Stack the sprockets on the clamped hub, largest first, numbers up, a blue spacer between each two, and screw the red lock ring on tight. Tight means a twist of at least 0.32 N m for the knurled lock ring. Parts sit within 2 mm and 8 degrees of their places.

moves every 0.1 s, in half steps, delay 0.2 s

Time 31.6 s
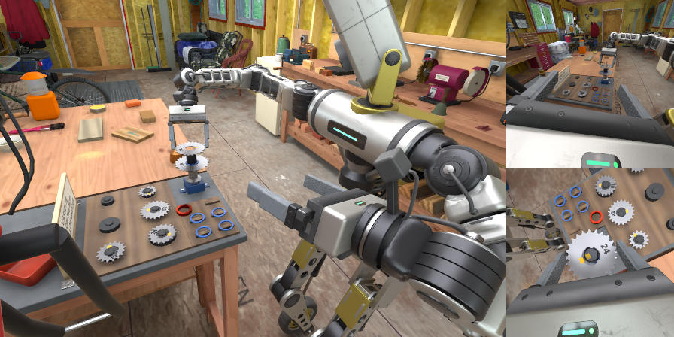C530 R453599447509584446402500482093e506561518 L511555334435507576575527561110e601598289

R500522500
R500524500
R500524500
R500528500
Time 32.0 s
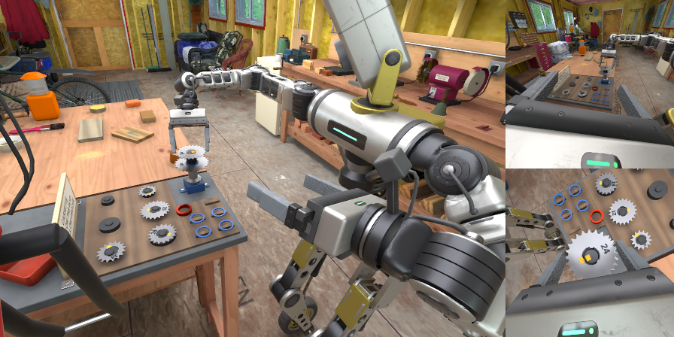C530 R454602446509584446402500482093e507561518 L511555334435507576575527561110e601598289

R500532500
R500528500
R500518500
hold
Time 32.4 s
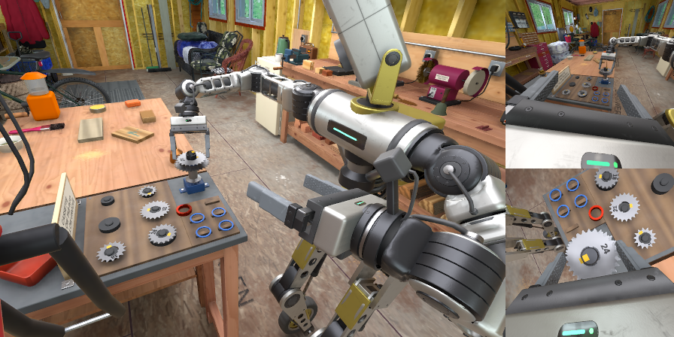C530 R454608446509584446402500483093e507561518 L511555334435507576575527561110e601598289

hold
hold
R500502500500500500511
hold
hold
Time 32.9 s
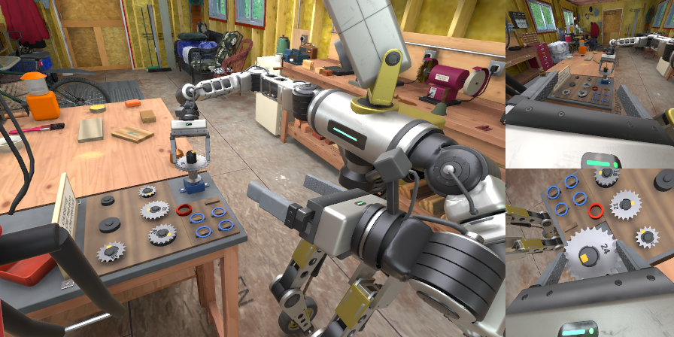C530 R453610446509584446402500483093e507561518 L511555334435507576575527561110e601598289

hold
R500498500
R500490500
R503482496
R511474483502512499500
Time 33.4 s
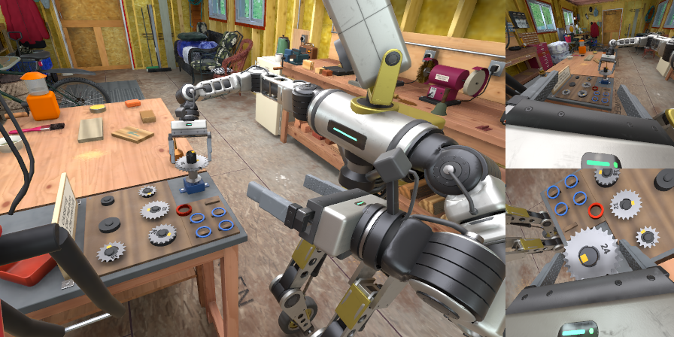C530 R454611446509584446402500483104e507561518 L511555334435507576575527561110e601598289

R520470466502526499500
R530476451502544499500
R538488440504560500500
R540500436504566500500
